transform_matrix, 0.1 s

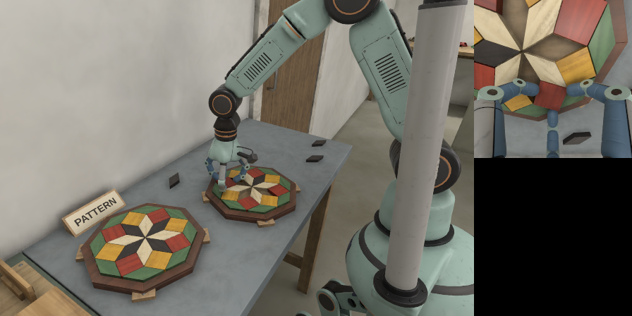R 375 208 28, -1 0 -100, 35 94 0, 47, tips 0 -32 135, 27 15 133, -27 15 133. Base. Camera -164 699 525, 62 -61 -49, -69 -72 3
matrix: -0.937 0.350 -0.009 0.375 0.350 0.937 -0.002 0.208 0.008 -0.005 -1.000 0.028; gripper: 0.047; thumb: 0.000 -0.032 0.135; index: 0.027 0.015 0.133; middle: -0.027 0.015 0.133
base: 0.000 0.000 0.000

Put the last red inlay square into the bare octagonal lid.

matrix: -0.936 0.351 -0.008 0.376 0.351 0.936 -0.001 0.208 0.007 -0.004 -1.000 0.028; gripper: 0.032; thumb: 0.000 -0.029 0.134; index: 0.023 0.013 0.131; middle: -0.024 0.014 0.132
